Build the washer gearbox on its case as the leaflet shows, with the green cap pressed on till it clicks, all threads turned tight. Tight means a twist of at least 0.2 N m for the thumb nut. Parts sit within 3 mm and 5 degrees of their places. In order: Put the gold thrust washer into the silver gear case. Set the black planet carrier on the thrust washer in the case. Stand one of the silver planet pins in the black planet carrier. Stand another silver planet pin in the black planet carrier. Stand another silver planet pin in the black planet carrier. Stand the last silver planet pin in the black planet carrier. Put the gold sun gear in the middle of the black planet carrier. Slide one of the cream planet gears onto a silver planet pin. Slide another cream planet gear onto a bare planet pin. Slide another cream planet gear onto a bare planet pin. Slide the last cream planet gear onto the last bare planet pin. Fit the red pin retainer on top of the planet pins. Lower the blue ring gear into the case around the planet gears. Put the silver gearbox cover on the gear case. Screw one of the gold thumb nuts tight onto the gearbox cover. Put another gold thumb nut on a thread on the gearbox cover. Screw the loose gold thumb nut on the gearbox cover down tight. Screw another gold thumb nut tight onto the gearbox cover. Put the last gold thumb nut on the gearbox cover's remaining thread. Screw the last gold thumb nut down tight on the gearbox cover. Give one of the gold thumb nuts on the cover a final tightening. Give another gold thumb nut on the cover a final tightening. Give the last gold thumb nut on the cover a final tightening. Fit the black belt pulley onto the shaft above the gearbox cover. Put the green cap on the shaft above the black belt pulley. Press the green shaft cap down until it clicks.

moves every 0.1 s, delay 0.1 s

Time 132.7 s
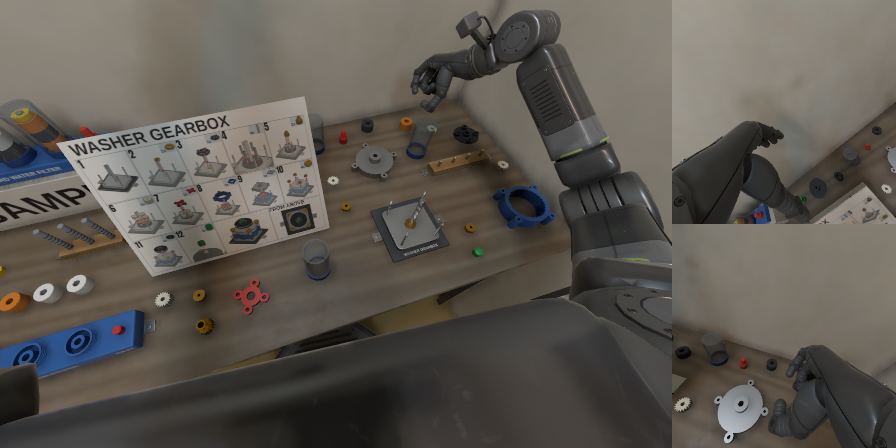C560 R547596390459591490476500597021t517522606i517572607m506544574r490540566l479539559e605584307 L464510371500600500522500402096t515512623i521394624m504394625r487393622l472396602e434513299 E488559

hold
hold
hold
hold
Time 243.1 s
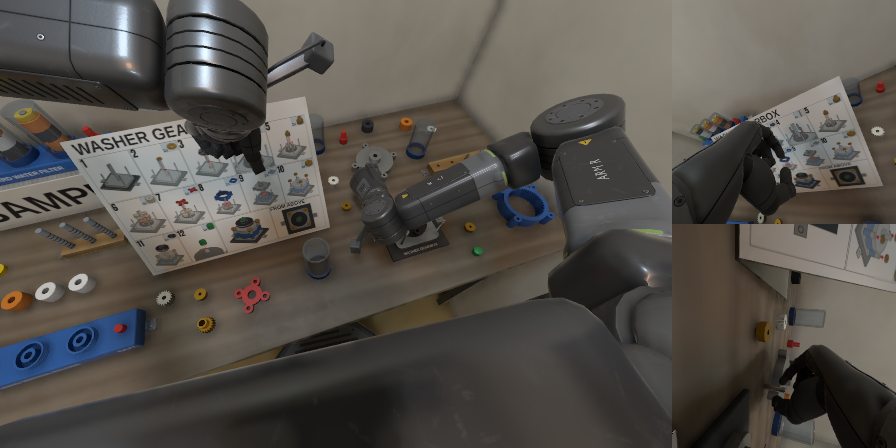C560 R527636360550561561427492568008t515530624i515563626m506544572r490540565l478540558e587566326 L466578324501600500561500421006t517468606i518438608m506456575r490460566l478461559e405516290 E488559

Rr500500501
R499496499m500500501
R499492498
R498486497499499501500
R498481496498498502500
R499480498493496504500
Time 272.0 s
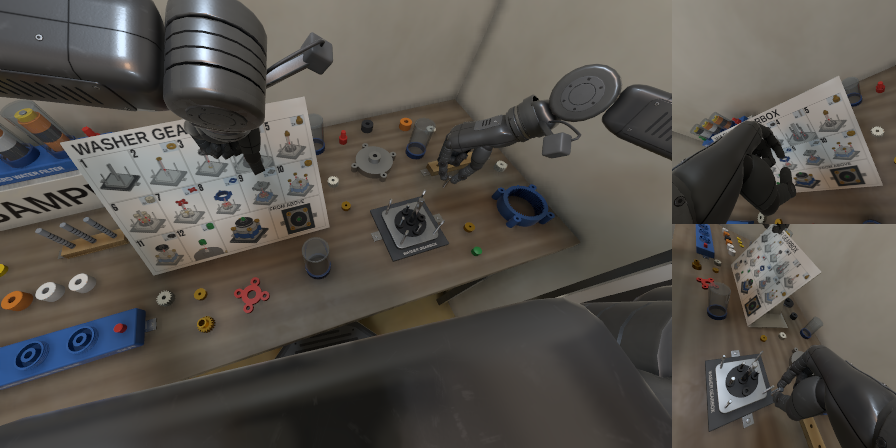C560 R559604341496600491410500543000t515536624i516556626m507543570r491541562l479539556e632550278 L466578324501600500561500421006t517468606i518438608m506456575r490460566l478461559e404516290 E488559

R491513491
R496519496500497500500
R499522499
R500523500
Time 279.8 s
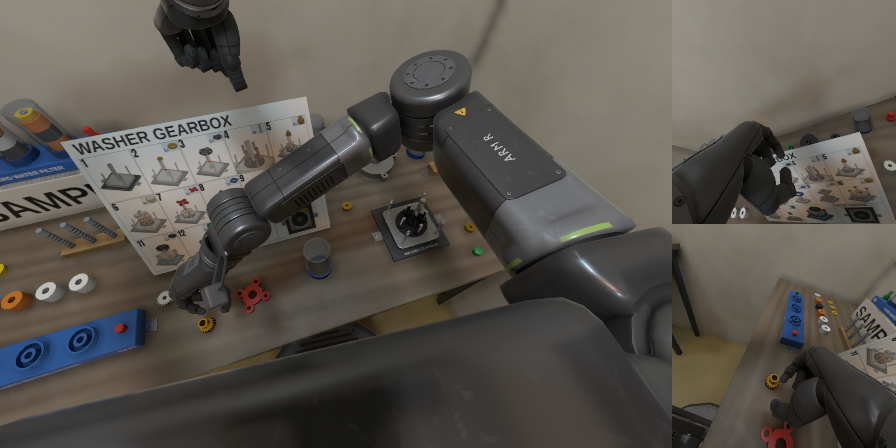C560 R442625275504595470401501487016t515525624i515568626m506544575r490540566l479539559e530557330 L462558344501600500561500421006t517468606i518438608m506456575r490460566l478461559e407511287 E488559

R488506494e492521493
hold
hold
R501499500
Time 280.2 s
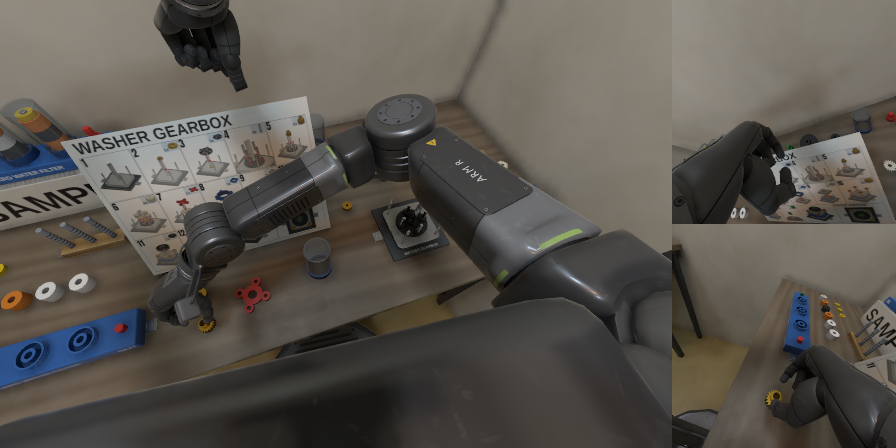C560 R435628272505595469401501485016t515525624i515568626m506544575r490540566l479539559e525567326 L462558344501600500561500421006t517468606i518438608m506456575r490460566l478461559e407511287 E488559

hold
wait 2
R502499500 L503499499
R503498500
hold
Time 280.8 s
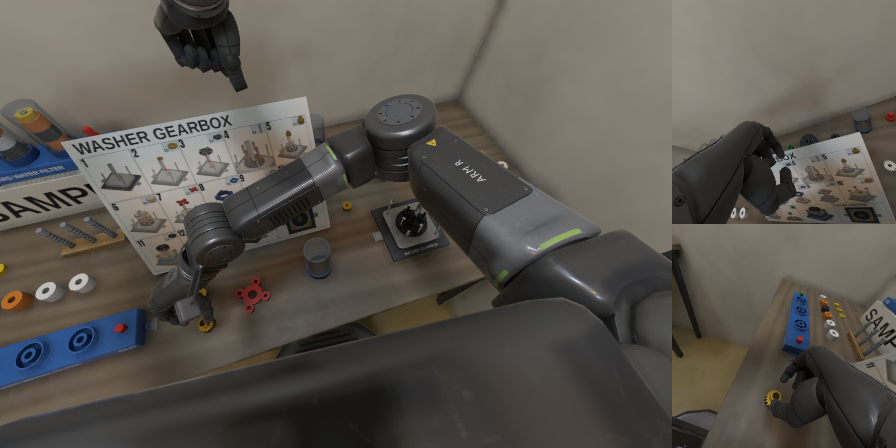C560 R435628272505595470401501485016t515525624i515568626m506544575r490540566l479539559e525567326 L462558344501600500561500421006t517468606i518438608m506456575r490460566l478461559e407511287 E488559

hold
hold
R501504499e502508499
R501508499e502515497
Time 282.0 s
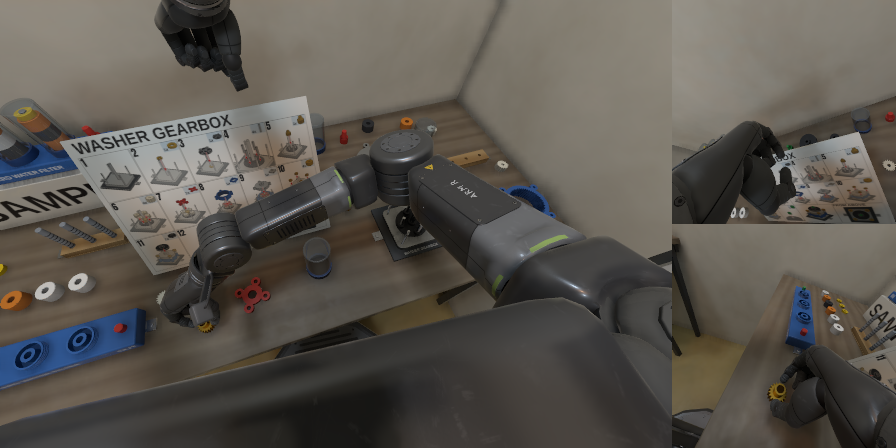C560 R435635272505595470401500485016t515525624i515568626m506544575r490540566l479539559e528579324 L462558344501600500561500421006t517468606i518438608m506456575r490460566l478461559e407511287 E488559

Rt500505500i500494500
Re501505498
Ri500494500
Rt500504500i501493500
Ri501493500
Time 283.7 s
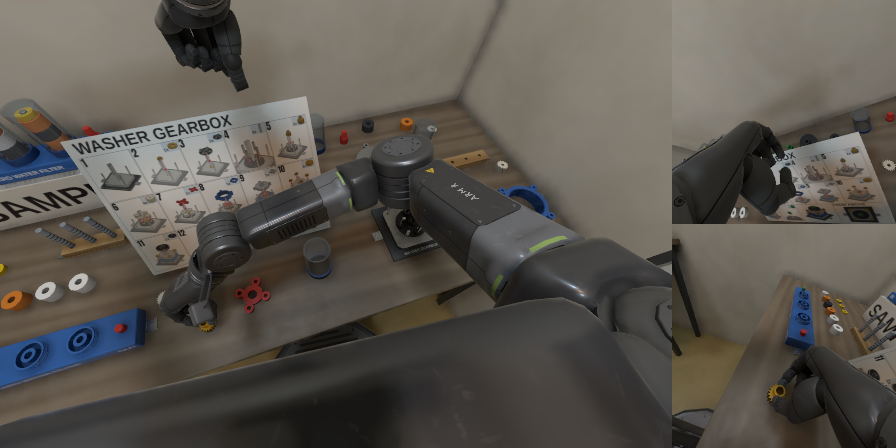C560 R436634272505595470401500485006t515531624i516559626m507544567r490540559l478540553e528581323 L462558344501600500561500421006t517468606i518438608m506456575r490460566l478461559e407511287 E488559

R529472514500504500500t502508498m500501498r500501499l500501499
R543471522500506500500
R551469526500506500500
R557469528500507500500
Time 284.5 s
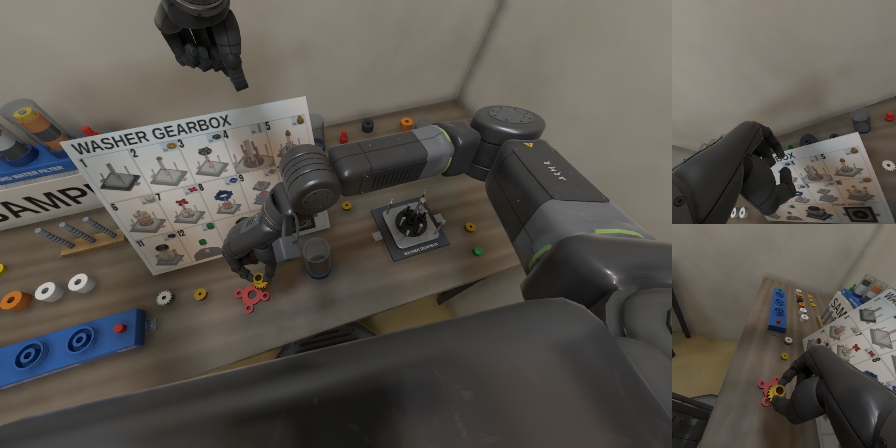C560 R466613289499595469400499499006t515531624i516559626m507545564r490541558l478541552e564573330 L462558344501600500561500421006t517468606i518438608m506456575r490460566l478461559e407511287 E488559

R560477530500508499500e571477481
R563485531500508499500e573484471
R564490533499508500500e571488462
R564493532499508500500e565487457
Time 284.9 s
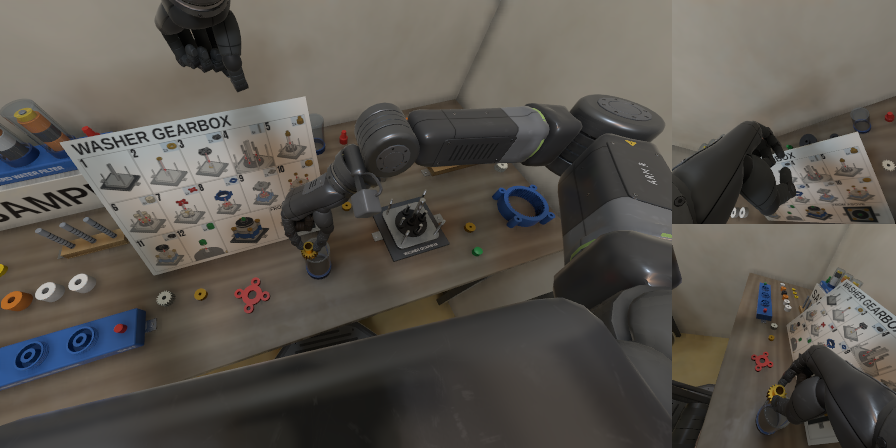C560 R491604302496595470401500512006t515531624i516559626m507545564r490541558l478541552e591564324 L462558344501600500561500421006t517468606i518438608m506456575r490460566l478461559e407511287 E488559

R564494533500508500500
R563494533500508499500
R564494533500508499500
R563494532500508499500
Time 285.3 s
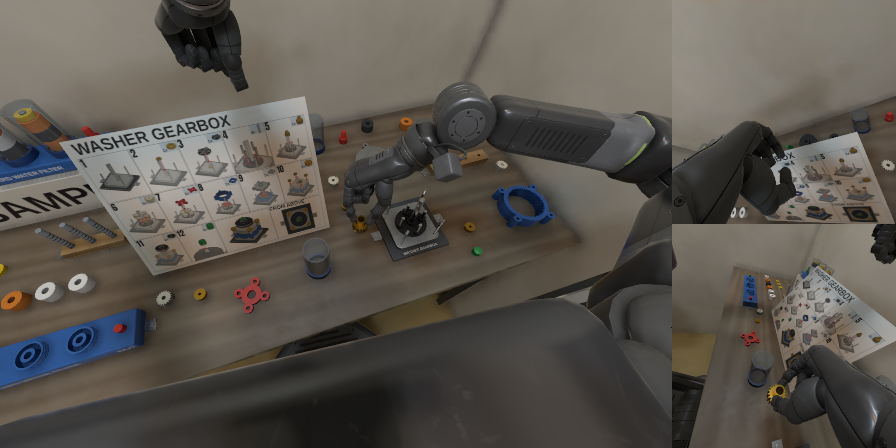C560 R515602316493595470403500523006t515531624i516559626m507545564r490541558l478541552e615560307 L462558344501600500561500421006t517468606i518438608m506456575r490460566l478461559e406511287 E488559

R562493532500508500500
R557494529500508500500
R550496525500507499500
R537502519500505499500
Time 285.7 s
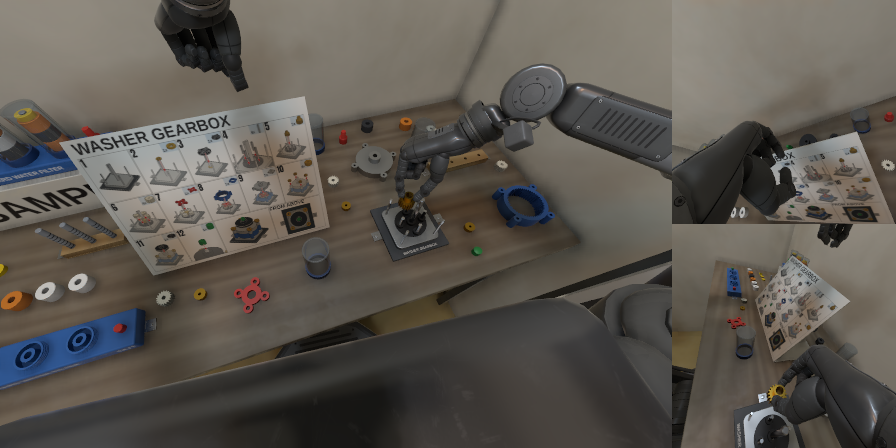C560 R538600328489595471406499533006t515531624i516559626m507545564r490541558l478541552e627556290 L462558344501600500561500421006t517468606i518438608m506456575r490460566l478461559e406511287 E488559

R524507513500503499500
R511506506
hold
R500499499
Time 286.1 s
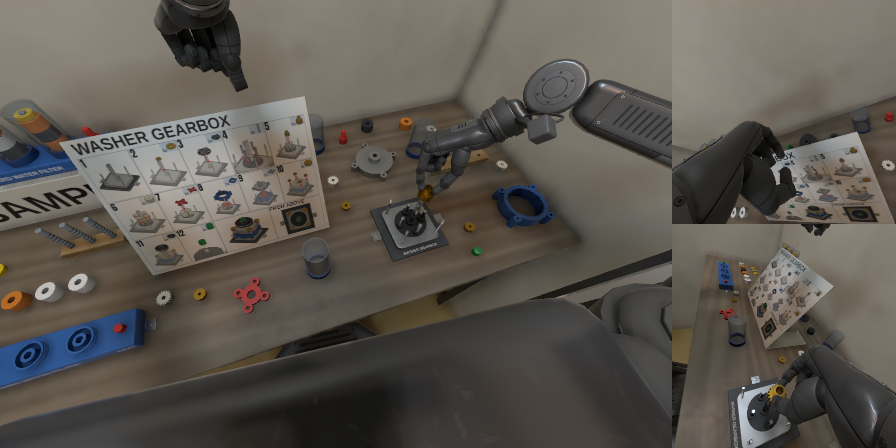C560 R547602333489595471407500536006t515531624i516559626m507545564r490541558l478541552e629555285 L462558344501600500561500421006t517468606i518438608m506456575r490460566l478461559e406511287 E488559

hold
R499499499
hold
hold
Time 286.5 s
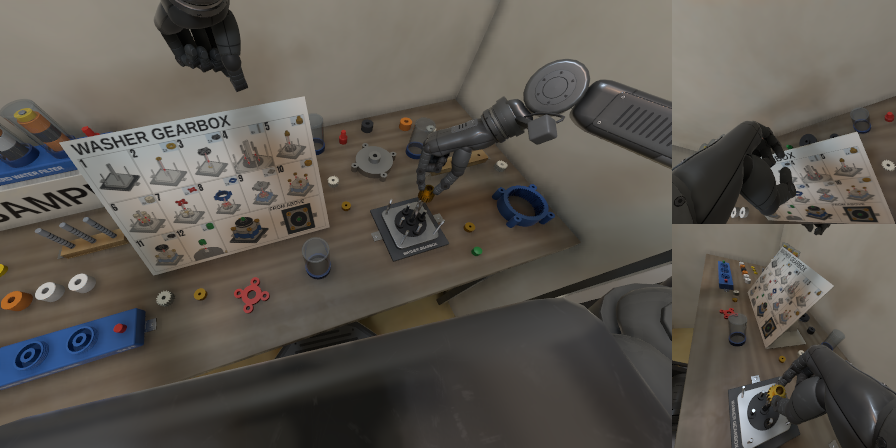C560 R547602333489595471407500536006t515531624i516559626m507545564r490541558l478541552e629554285 L462558344501600500561500421006t517468606i518438608m506456575r490460566l478461559e406511287 E488559

R497499499
hold
hold
hold
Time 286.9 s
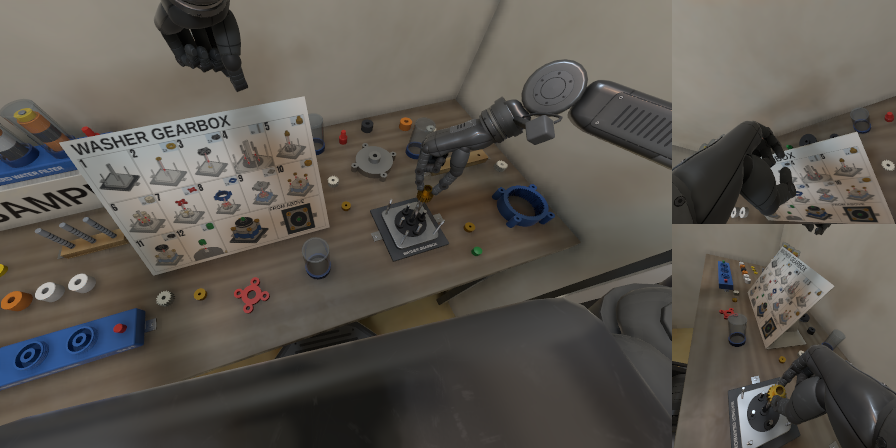C560 R546602333489595471407500536006t515531624i516559626m507545564r490541558l478541552e629555286 L462558344501600500561500421006t517468606i518438608m506456575r490460566l478461559e406511287 E488559

R498501499499500500500
R498504499
R498506499
R499505500
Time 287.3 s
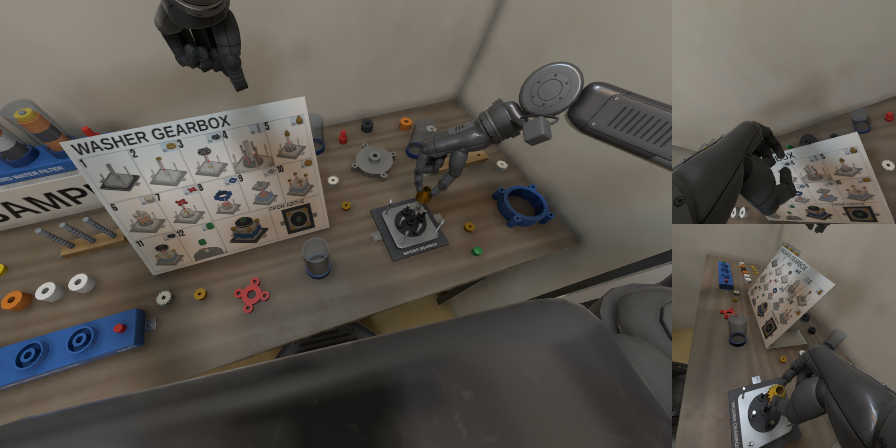C560 R546603333489595470407500536006t515531624i516559626m507545564r490541558l478541552e629555286 L462558344501600500561500421006t517468606i518438608m506456575r490460566l478461559e406511287 E488559

R499504500
R499504499
hold
hold
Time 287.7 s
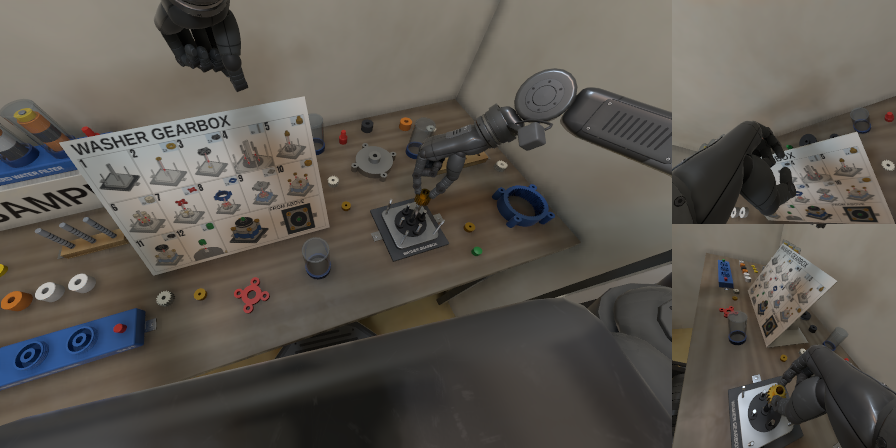C560 R546606333489595470407500536006t515531624i516559626m507545564r490541558l478541552e629555286 L462558344501600500561500421006t517468606i518438608m506456575r490460566l478461559e406511287 E488559

hold
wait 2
R500503500500500501500
R500508500
R500513499
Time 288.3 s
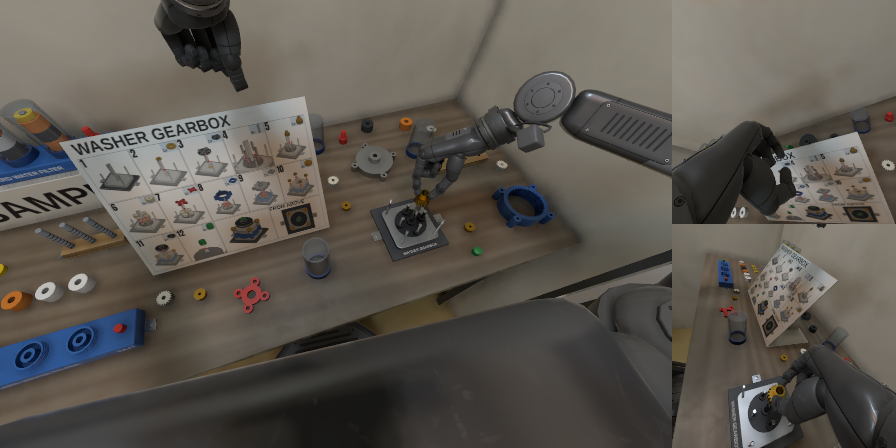C560 R546607333488595470407500536006t515531624i516559626m507545564r490541558l478541552e629556286 L462558344501600500561500421006t517468606i518438608m506456575r490460566l478461559e406511287 E488559

R499516499
R499522499
R499527499
R499528499
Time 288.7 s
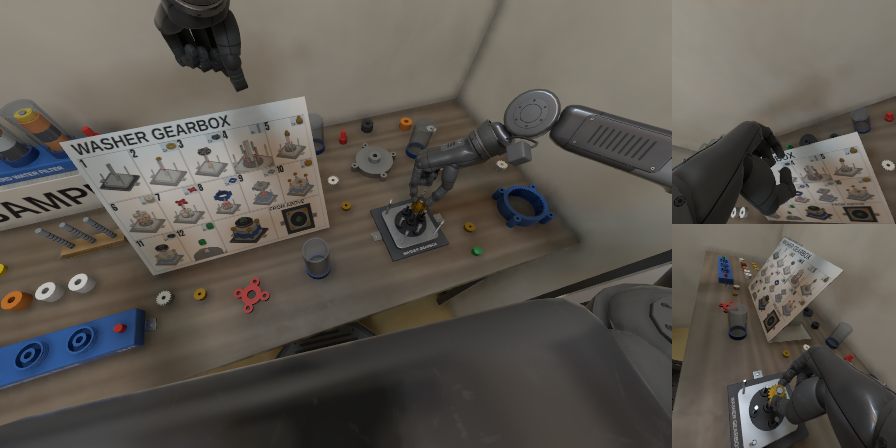C560 R546613333488595470407500536006t516531624i516559626m507545564r490541558l478541552e629557286 L462558344501600500561500421006t517468606i518438608m506456575r490460566l478461559e406511287 E488559

R499525499
R499520499e498501504
R499514499e498500504
R499509500
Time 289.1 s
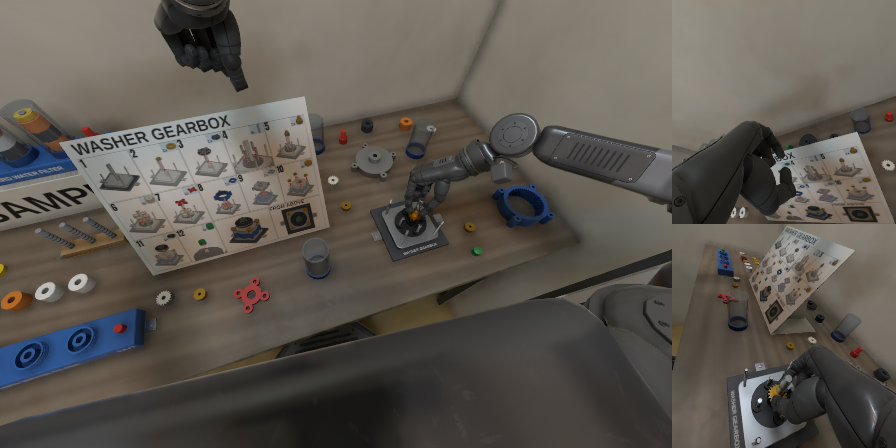C560 R546624333488595470407500536006t516531624i516559626m507545564r490541558l478541552e628559288 L462558344501600500561500421006t517468606i518438608m506456575r490460566l478461559e406511287 E488559

R499506499
hold
R499500499
hold
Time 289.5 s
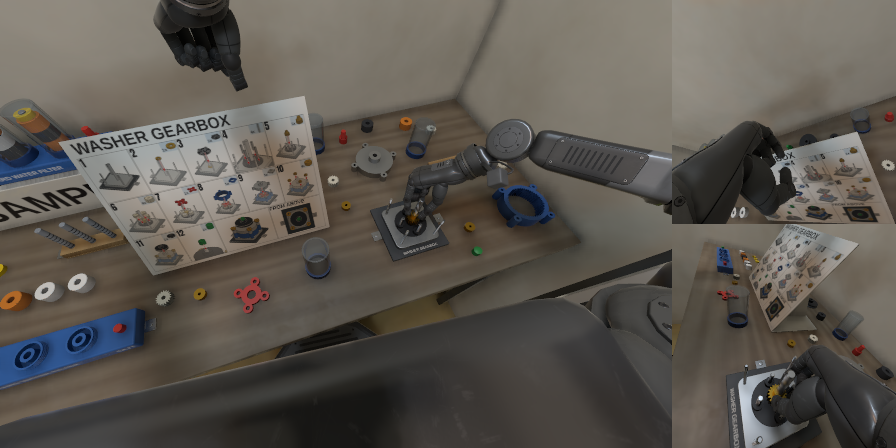C560 R546626333488595470407500536006t516531624i516559626m507545564r490541558l478541552e627559288 L462557344501600500561500421006t517468606i518438608m506456575r490460566l478461559e406511287 E488559

hold
R499499499t500504499i500496499
Rt500501500i500500501
Rt500499500i500501500
R499498500t500498500i500501499
R499492500i500502499
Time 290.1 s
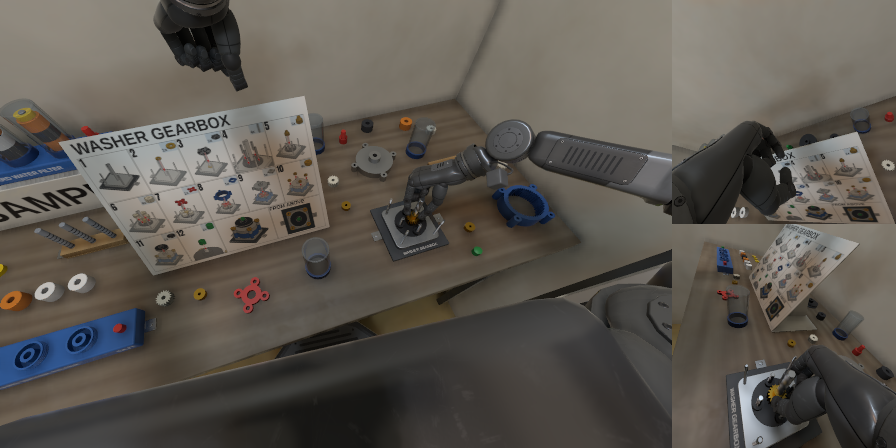C560 R546626333488595470407500536008t515529625i516560627m507545564r490541558l478541552e627559288 L462557344501600500561500421006t517468606i518438608m506456575r490460566l478461559e406511287 E488559

R499483500t500498500i499503500
R499473499t500496500i499507500m500500502r500500502l500499502
R499467498500500499500t500497500m500497504r500500504l500500503
R499464499t500500499m500498505r500499503l500500504
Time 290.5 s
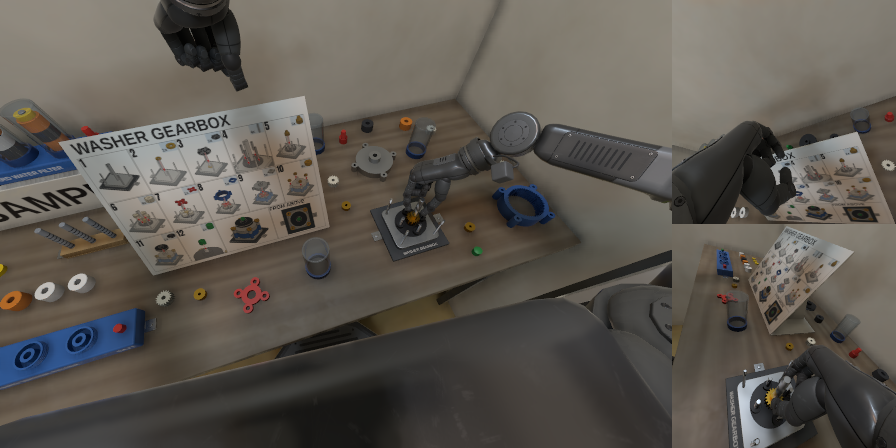C560 R546621333488595470407500536013t515526625i515563626m507545565r490541558l478541552e628558288 L462558344501600500561500421006t517468606i518438608m506456575r490460566l478461559e406511287 E488559

R499464499t500502500i500501500m500500503r500500502l500500503
R499468499m500500502r500500502
R499475499500500500500m500500502r500500502l500500502
R500485499r500500502
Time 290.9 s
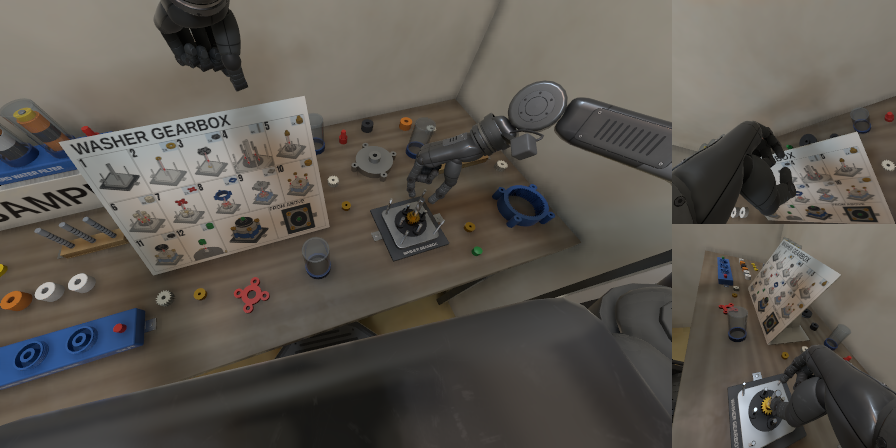C560 R546608333489595471407500536014t515527624i515567626m507543570r490541562l478541556e629555286 L462557344501600500561500421006t517468606i518438608m506456575r490460566l478461559e406511287 E488559

Rm500500502r500500502
R499498499m499500502r500499503l501498502
Rm499500502
Rm500501502l501499501
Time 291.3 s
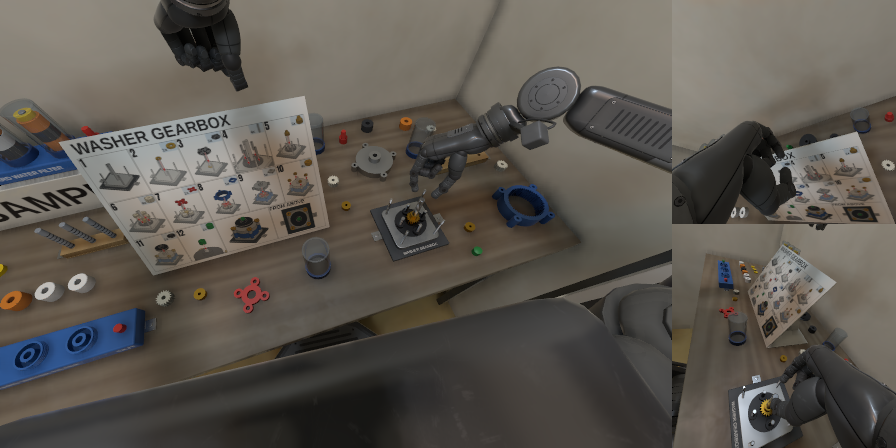C560 R546605333489595471407500536013t515527625i515567626m506543572r490540565l478540559e629555286 L462557344501600500561500421006t517468606i518438608m506456575r490460566l478461559e406511287 E488559

R500499503500503500500t500495500i500504500
R502498508500507500500t500494500i500505500
R506498516500514500500
R509500524500520500500
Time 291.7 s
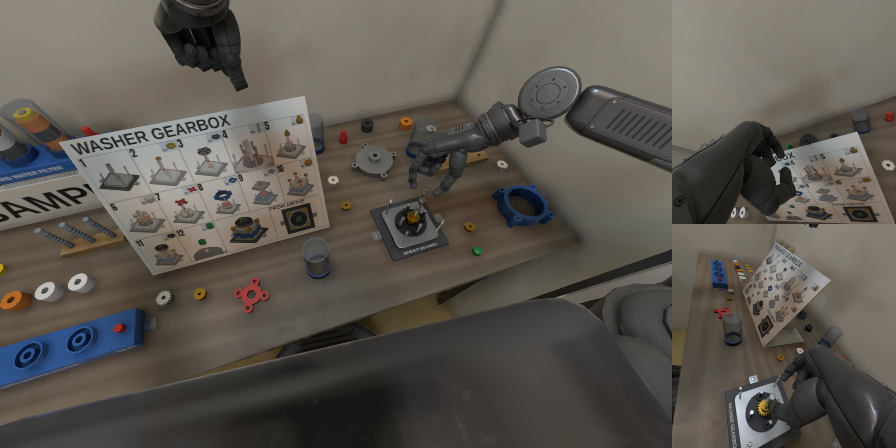C560 R546604334487595471408500540019t515523625i515571626m507544574r490540566l479539560e629555286 L462558344501600500561500421006t517468606i518438608m506456575r490460566l478461559e406511287 E488559

R512503531500526500500
R514507535500531500500
R516509536500535500500
R518511534500536500500
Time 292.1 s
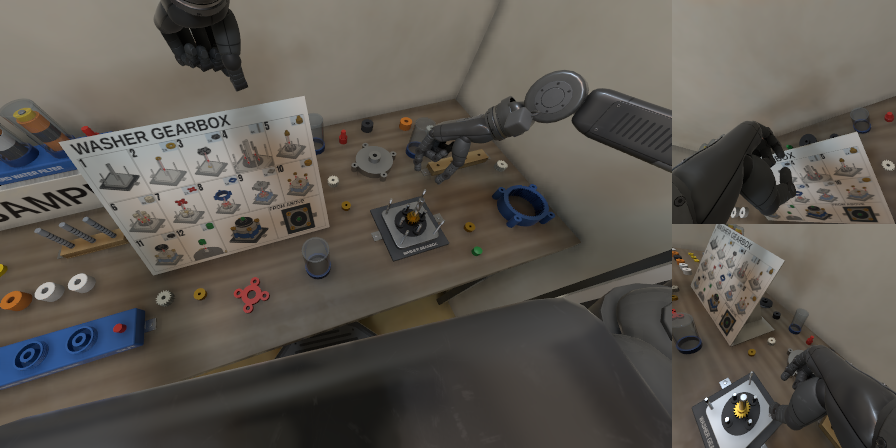C560 R551606347477595477429500571022t515521625i515572626m507544574r490540566l479539560e630554284 L462557344501600500561500421006t517468606i518438608m506456575r490460566l478461559e406511287 E488559

R519510532501535500500
R521510530501535500500
R522510529501536500500
R523511527500536500500
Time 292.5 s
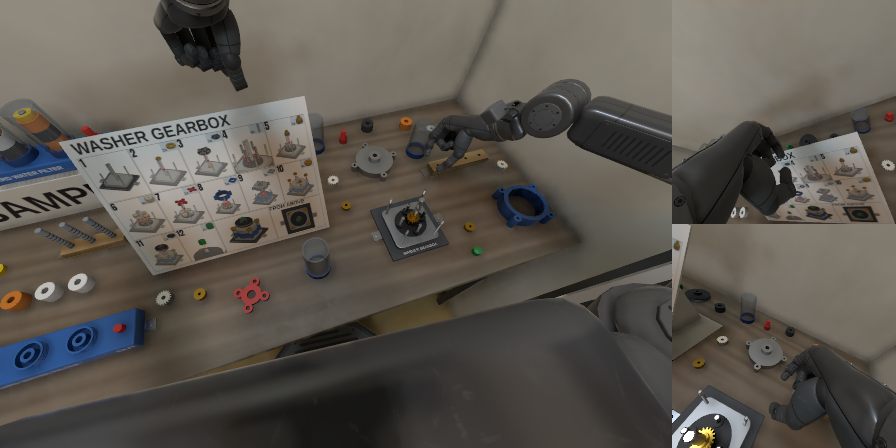C560 R558610360469595490468500595022t515521625i515572626m507544574r490540566l479539560e631554282 L462557344501600500561500421006t517468606i518438608m506456575r490460566l478461559e406511287 E488559

R524511525500536500500
R525511522500536500500
R526510520501536500500
R527510519501536500500e495503511
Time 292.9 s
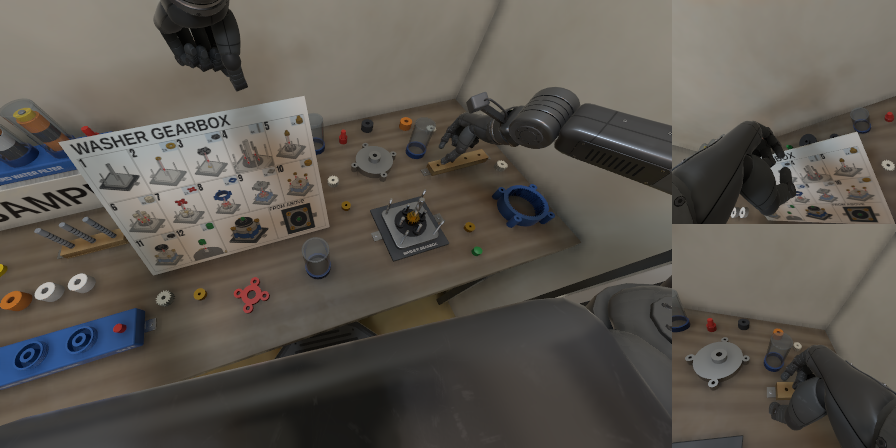C560 R568615370467594504515501599022t515521625i515572626m507544574r490540566l479539560e630556284 L462557344501600500561500421006t517468606i518438608m506456575r490460566l478461559e406511287 E488559

R528510517500536500500
R529509515500536500500
R530511512500536500500
R531510511500535500500
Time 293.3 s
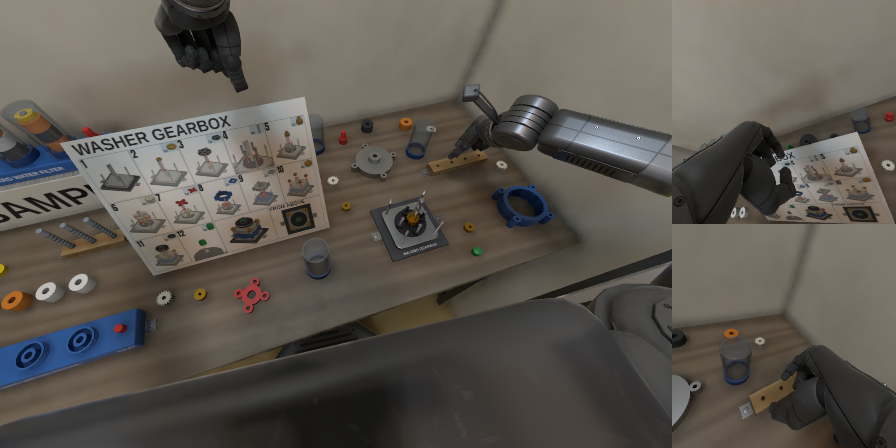C560 R579620378473594519558501581022t515521625i515572626m507544574r490540566l479539560e628558288 L462558344501600500561500421006t517468606i518438608m506456575r490460566l478461559e406511287 E488559

R533510509500535499500
R534510507500536499500
R535510505501535499500
R536510504501535500500
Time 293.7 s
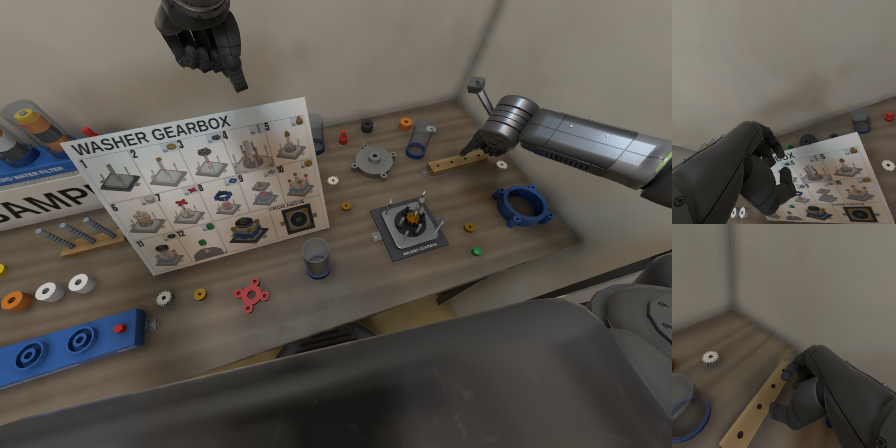C560 R592624382484594529588500547022t515521625i515572626m507544574r490540566l479539560e624562294 L462558344501600500561500421006t517468606i518438608m506456575r490460566l478461559e406511287 E488559

R538510502501535500500e489507515
R538510499500536500500e488506516
R538509498500534500500
R536508497500531499500
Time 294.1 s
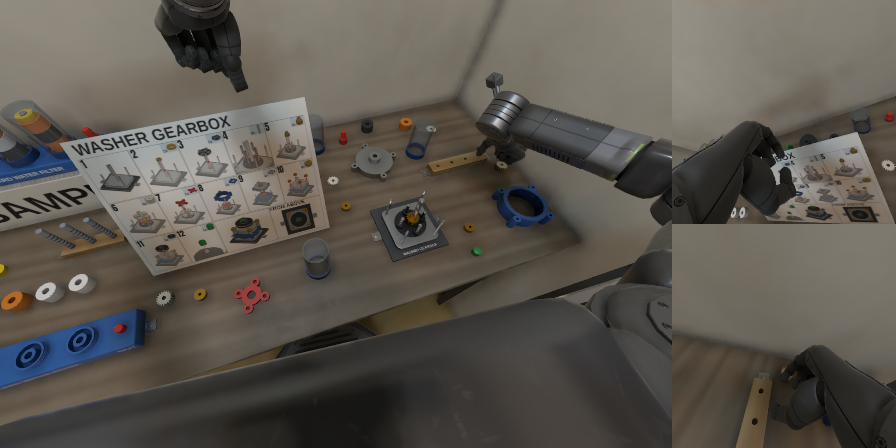C560 R605628383497594534600500508022t515521625i515572626m507544574r490540566l479539560e620565299 L462558344501600500561500421006t517468606i518438608m506456575r490460566l478461559e406511287 E488559

R530506497500525499500
R522505496500519500500
R514502497500512500500
hold
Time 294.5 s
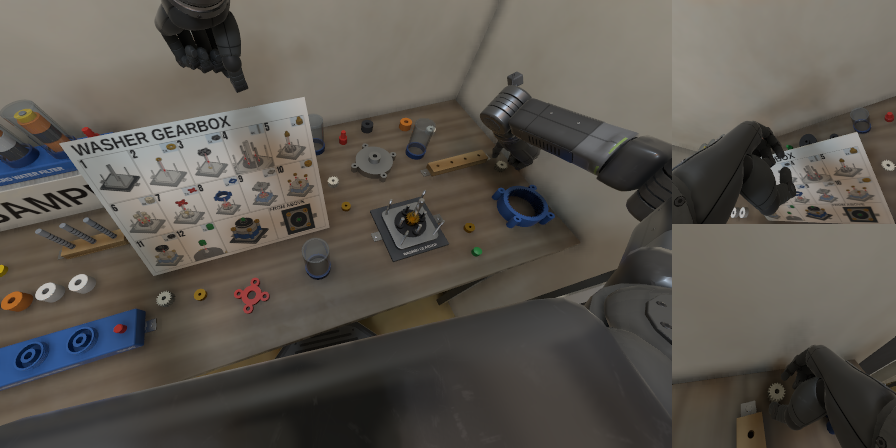C560 R619631382510594533596500471022t515521625i515572626m507544574r490540566l479539560e617567303 L462558344501600500561500421006t517468606i518438608m506456575r490460566l478461559e406511287 E488559

R501499499500502499500
hold
hold
hold
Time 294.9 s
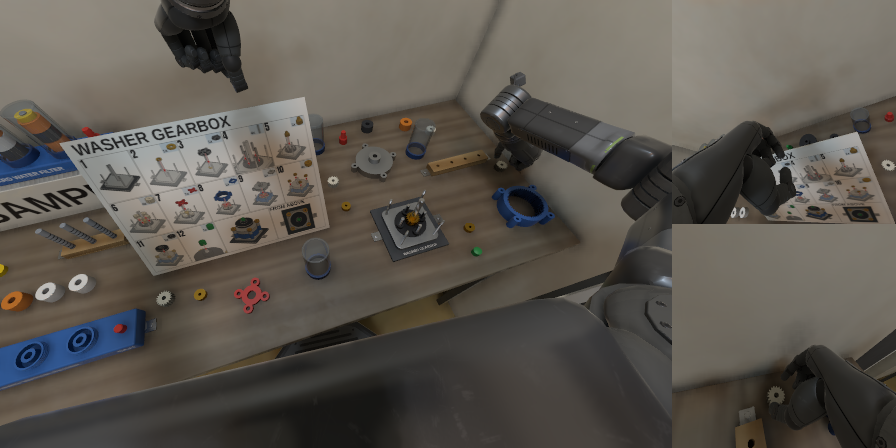C560 R620632382511594532595500468022t515521625i515572626m507544574r490540566l479539560e616568304 L462558344501600500561500421006t517468606i518438608m506456575r490460566l478461559e406511287 E488559

hold
R500498498
R501498498
hold
R500498499
hold
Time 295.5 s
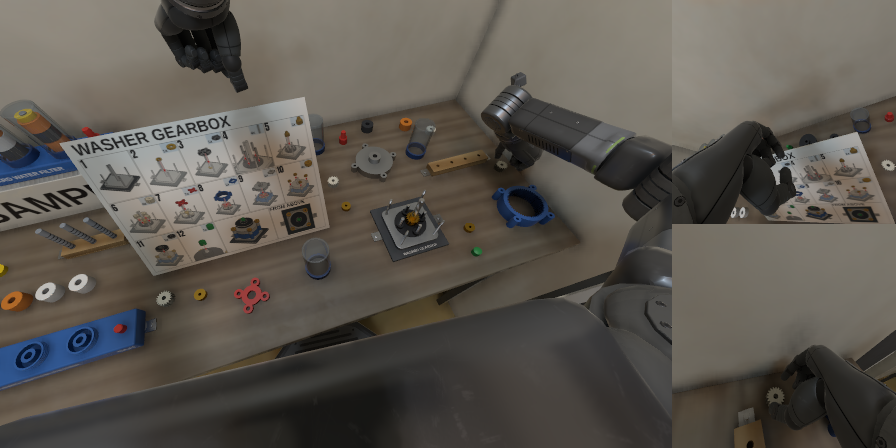C560 R620632382511594532595500468022t515521625i515572626m507544574r490540566l479539560e616568303 L462558344501600500561500421006t517468606i518438608m506456575r490460566l478461559e406511287 E488559

hold
R499502499
R499507499
R499513499
R500514499
R500513499
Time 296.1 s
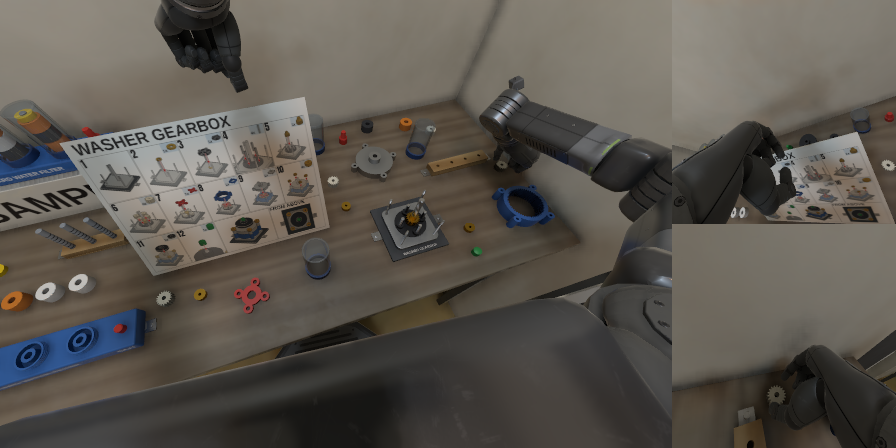C560 R620634382511594532595500468022t515521625i515572626m507544574r490540566l479539560e615569304 L462558344501600500561500421006t517468606i518438608m506456575r490460566l478461559e406511287 E488559

R499509499
R499505499
hold
hold
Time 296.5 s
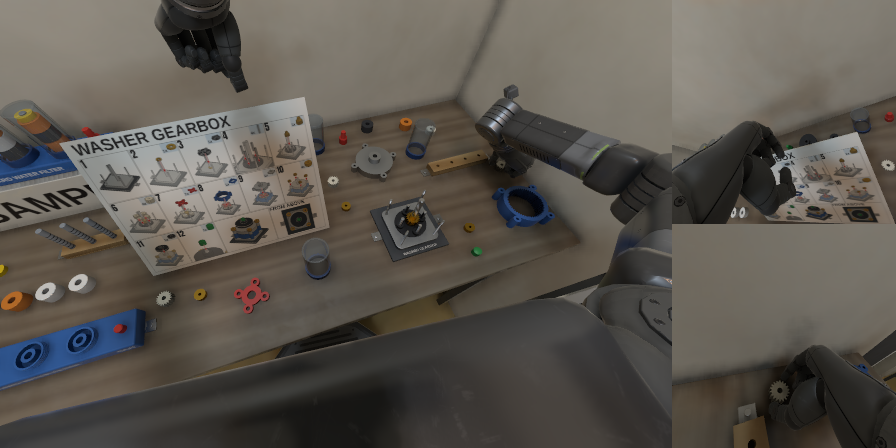C560 R620639382511594532595500468022t515521625i515572626m507544574r490540566l479539560e614571304 L462558344501600500561500421006t517468606i518438608m506456575r490460566l478461559e406511287 E488559

hold
Rt500507500i500494500
R499498499501500501500
Rt500506500i500494500
Rt500505500i500494500
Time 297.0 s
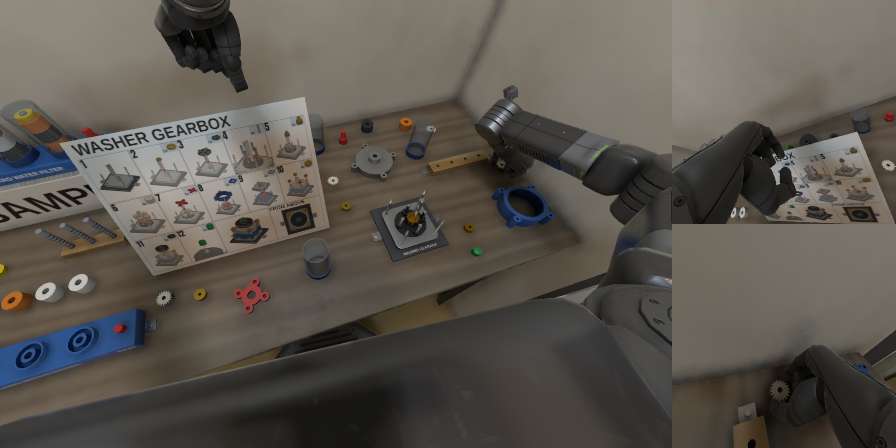C560 R620639382511594532595500468017t515525625i515569626m507544574r490540566l479539560e614571304 L462558344501600500561500421006t517468606i518438608m506456575r490460566l478461559e406511287 E488559

Rt500503499i500495499
Rt501506498i501493498m500500498r500500498l500500498
Rm500500497r500500497
Rt501509498i501493498m500500497r500500497l500500497
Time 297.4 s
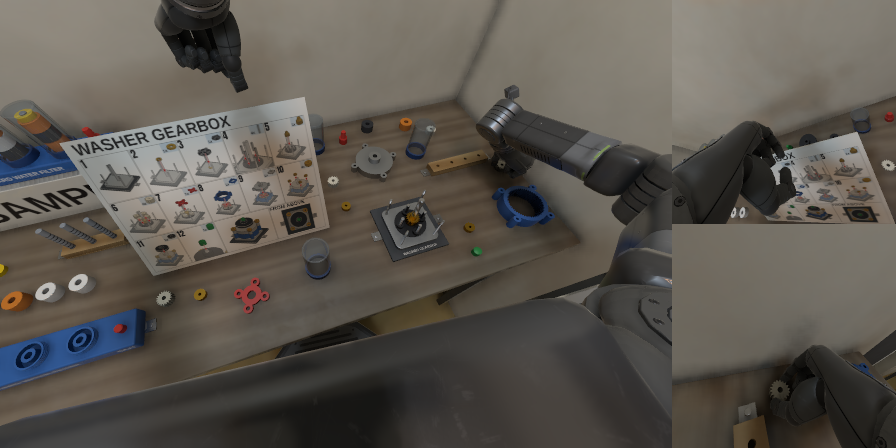C560 R620639382510594533595501468013t515527625i515566626m507544574r490540566l479539560e615571304 L462558344501600500561500421006t517468606i518438608m506456575r490460566l478461559e406511287 E488559

Rt500508499m500500497r500500497
Rm500500497r500500497l501500498
Rm500500497l500501498
hold
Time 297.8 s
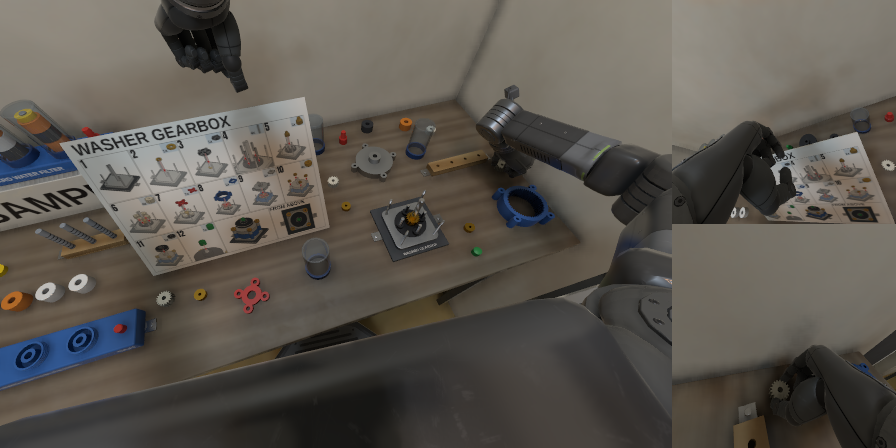C560 R620639382510594533595501468012t515527625i515566626m507544569r490540562l479539556e615571304 L462558344501600500561500421006t517468606i518438608m506456575r490460566l478461559e406511287 E488559

Rt501508498m500500498r500501499l500501498
hold
hold
R500488499r499501499
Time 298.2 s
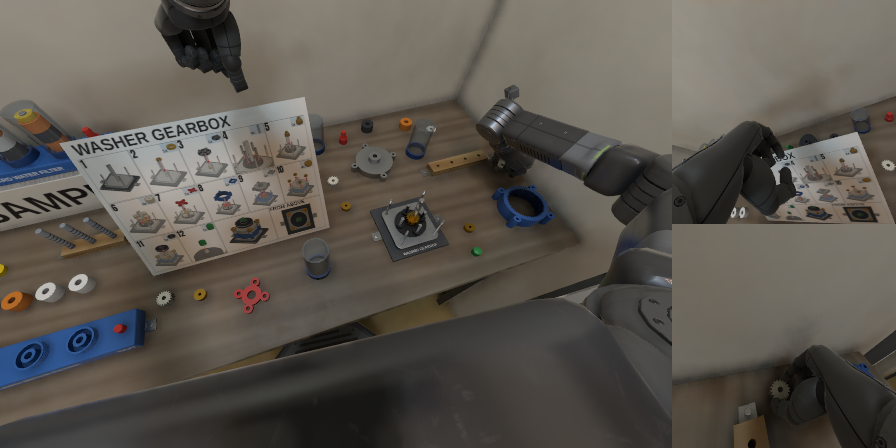C560 R620639382510594533595501468012t515528625i515566626m507544566r491541560l479541554e615571304 L462558344501600500561500421006t517468606i518438608m506456575r490460566l478461559e406511287 E488559

R499478499500499499500
R495469500500496499500
R488468501500491500500
R480474502500483500500e509486493
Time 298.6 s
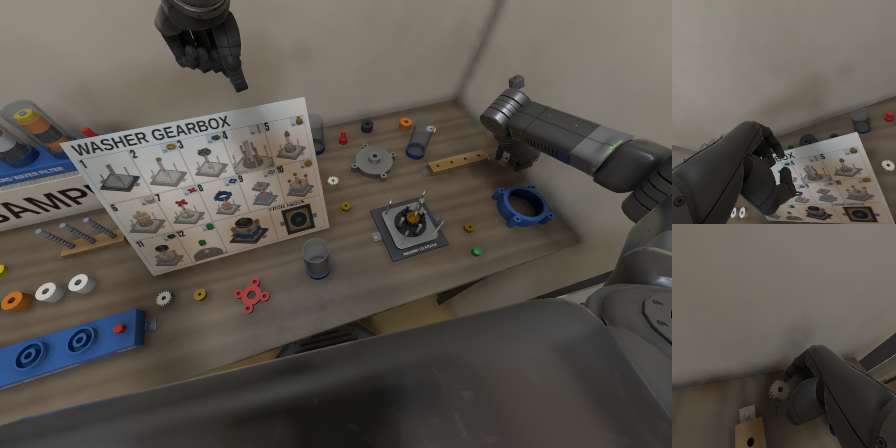C560 R619631382510594533596500471012t515528625i515566626m507544566r490541559l479541553e616568303 L462558344501600500561500421006t517468606i518438608m506456575r490460566l478461559e406511287 E488559

R471482504500475500500
R465488504500468500500
R462489504500465500500
R462488502500464500500
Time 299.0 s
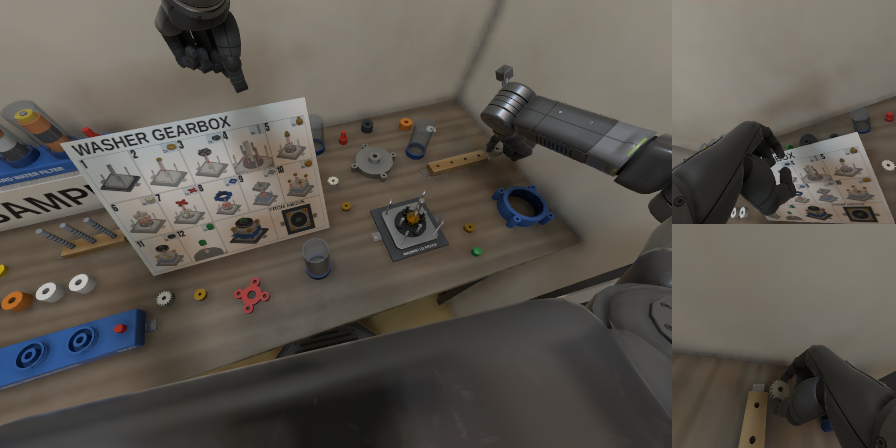C560 R608625384499594534600500504012t515528625i515566626m507544566r490541559l478541553e620564300 L462558344501600500561500421006t517468606i518438608m506456575r490460566l478461559e406511287 E488559

R462488500500464500500
R463488499500464500500
R464488497500463500500
R465487495500463501500
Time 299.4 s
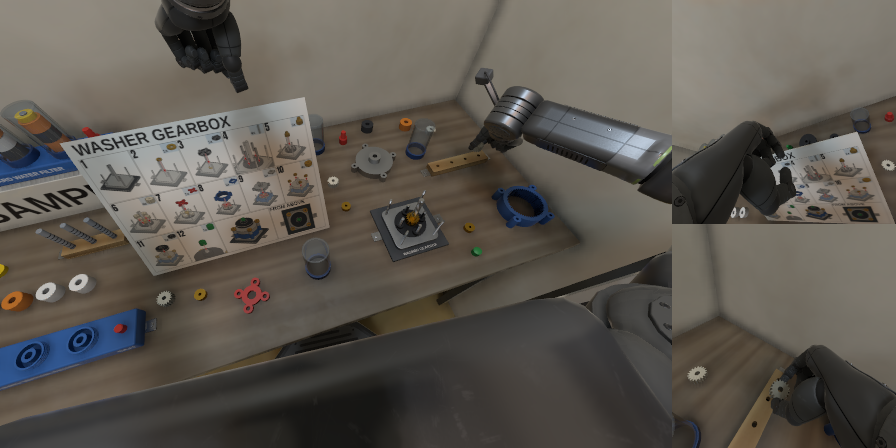C560 R593621384483594529587500550012t515528625i515566626m507544566r490541559l478541553e624562295 L462558344501600500561500421006t517468606i518438608m506456575r490460566l478461559e406511287 E488559

R466487493500464501500
R467488492500464501500
R468488490501464500500
R469488488501463500500
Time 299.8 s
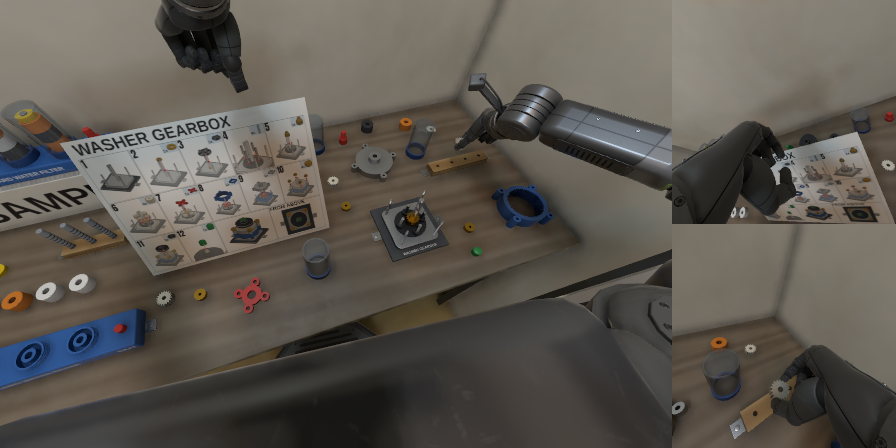C560 R580617382471594518554500584012t515528625i515566626m507544566r490541559l478541553e627559290 L462558344501600500561500421006t517468606i518438608m506456575r490460566l478461559e406511287 E488559

R470487486500464500500
R471487485500464501500
R472487483500464500500
R473488481500463500500
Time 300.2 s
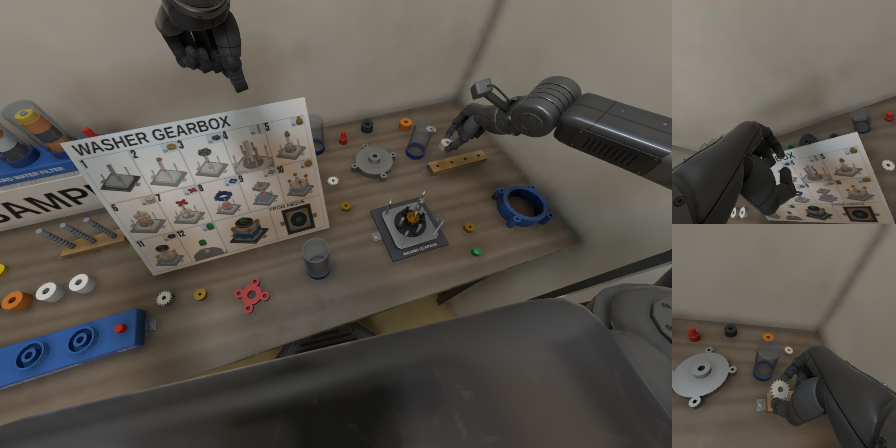C560 R570613377466594505516500599012t515528625i515566626m507544566r490541559l478541553e629557286 L462558344501600500561500421006t517468606i518438608m506456575r490460566l478461559e406511287 E488559

R472488478500462500500
R473488476500463500500
R474488474500463500500e498498506
R476488472500463500500
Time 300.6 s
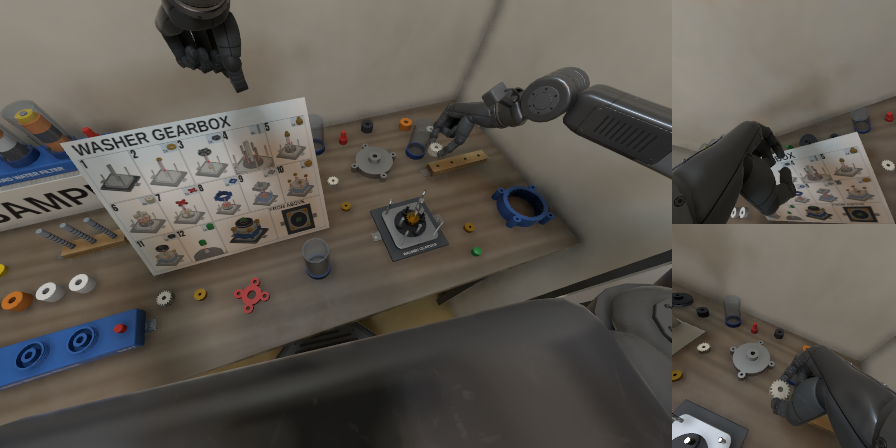C560 R560609368468594489468500595012t515528625i515566626m507544566r490541559l478541553e628556287 L462558344501600500561500421006t517468606i518438608m506456575r490460566l478461559e406511287 E488559

R476488471500463501500
R477488468500463501500
R478489466500463500500
R480488464500464500500
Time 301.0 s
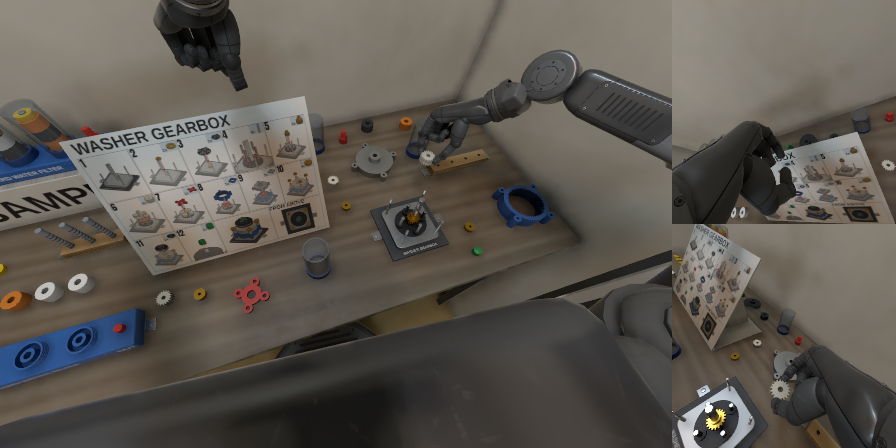C560 R551604355478594474424500565012t515528625i515566626m507544566r490541559l478541553e627556290 L462558344501600500561500421006t517468606i518438608m506456575r490460566l478461559e406511287 E488559

R481489464500466500500
R484493468499470500500
R487500473499476500500
R492513483500485500500
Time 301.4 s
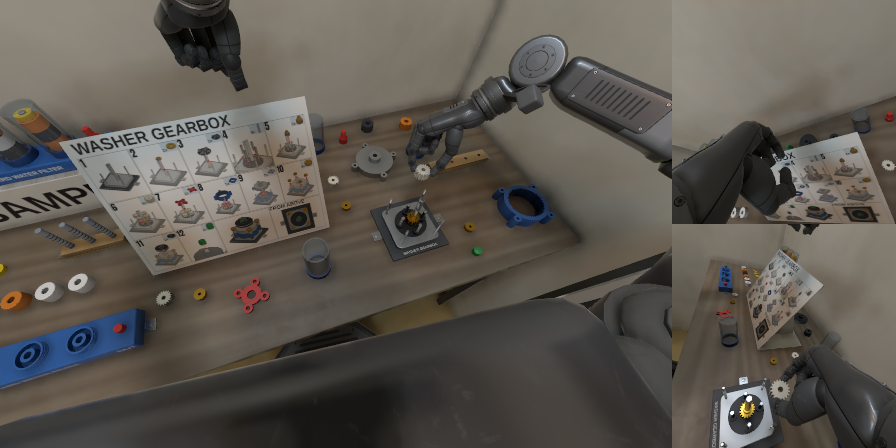C560 R545601342491594467404500527012t515528625i515566626m507544566r490541559l478541553e624557295 L462558344501600500561500421006t517468606i518438608m506456575r490460566l478461559e406511287 E488559

R497526491500493500500e498505502
R499534497e497506503
R499535498
R499532499
